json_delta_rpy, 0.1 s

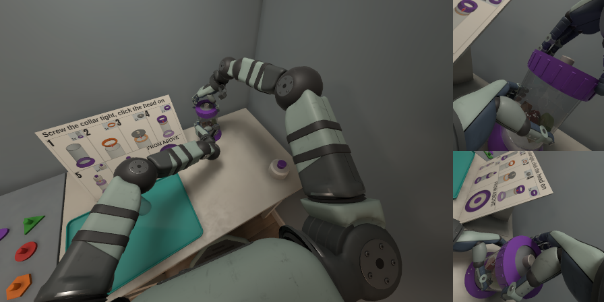R 669 -129 178, 0 1 -100, 55 83 1, 81, tips 13 -15 101, 18 95 102, 4 94 103, -11 92 102. L 670 -127 88, 74 -62 -25, -64 -77 1, 81, tips 13 10 103, 17 -87 105, 3 -86 106, -11 -86 103. Base. Head -20 54. Camera 125 -26 612, 55 -20 -81, -34 -94 0

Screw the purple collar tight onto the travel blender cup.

{"right": {"rotation": {"roll": 0.0, "pitch": 0.0, "yaw": -0.5}}, "left": {"grip": 0.86}}
